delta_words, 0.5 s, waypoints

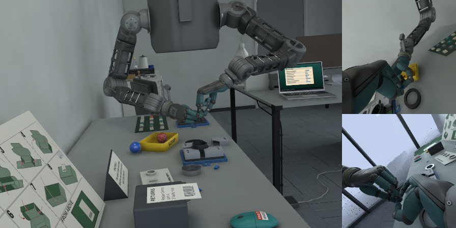R 107 284 1243, 95 32 6, 6 0 -100, 8, tips 18 30 106, 19 61 107, 6 45 64, -10 42 57. L 104 269 1243, -26 96 -2, 96 26 7, 0, tips 15 -38 124, 17 -55 126, 7 -44 67, -10 -41 59. Base. Camera 391, -2 21 98, 100 8 0

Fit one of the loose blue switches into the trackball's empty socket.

R right 0 open 6t500495501i500504500m500500500r500499501 L right 0t501491497i501509497m500500497r500499498 B500500500
